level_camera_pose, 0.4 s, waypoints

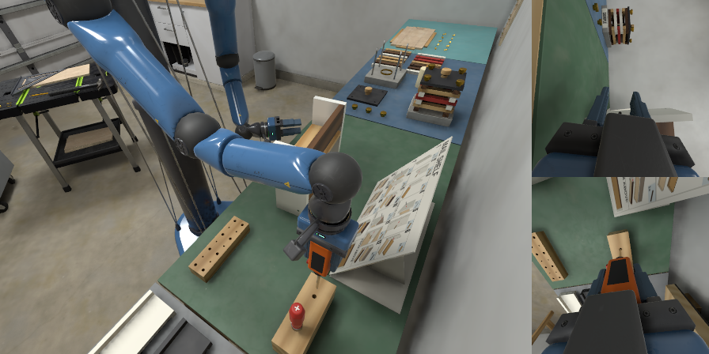R 79 511 285, -1 100 0, 82 1 -57, 46. L 87 658 958, 100 -2 4, -1 -97 -24, 40. Base. Camera 1557, -5 70 71, 100 7 0
R520628321499600500582501443046 L522665490600498504499403476040 B500500500

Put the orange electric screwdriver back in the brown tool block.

R518630320500600500583500445037 L522664490
